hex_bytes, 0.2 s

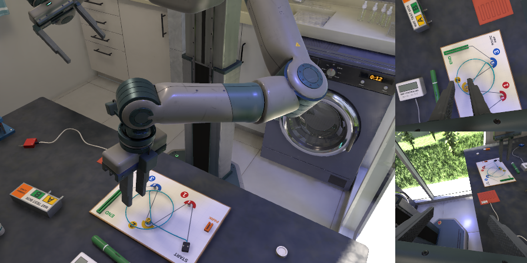R -353 397 926, 66 67 -34, -65 28 -71, 128. L -141 549 457, -16 99 5, 62 6 78, 30. Base. Camera 651, 0 62 78, 100 -1 0

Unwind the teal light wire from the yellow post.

7FD8017FD80080080000084278F92178874B96CCBF800800800
